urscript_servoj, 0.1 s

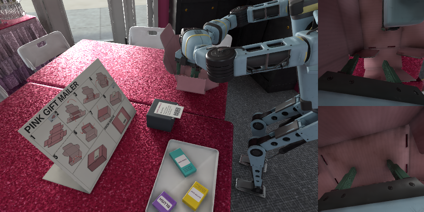R joints 96 9 -92 75 71 -80 62, 513 -5 12, 1 0 -100, 12 -99 0, 90. L joints 101 28 -85 87 76 -86 -42, 548 136 89, 3 -1 -100, -98 18 -3, 69. Torso joints 411. Base. Camera 299 1027 669, 31 -69 -66, -91 -40 -1
servoj([1.6736, 0.1574, -1.6012, 1.3153, 1.2443, -1.4002, 1.0752]) # right
rq_move(47) # right
servoj([1.7674, 0.4964, -1.4889, 1.5200, 1.3314, -1.4940, -0.7291]) # left
rq_move(95) # left
set_torso([0.411])
set_base([0.000, 0.000, 0.0000])

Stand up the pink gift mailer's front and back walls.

servoj([1.6610, 0.1520, -1.6099, 1.2989, 1.2353, -1.3851, 1.0693]) # right
rq_move(46) # right
servoj([1.7424, 0.5134, -1.4934, 1.5774, 1.3415, -1.5090, -0.6951]) # left
rq_move(96) # left
set_base([0.000, 0.000, -0.0001])
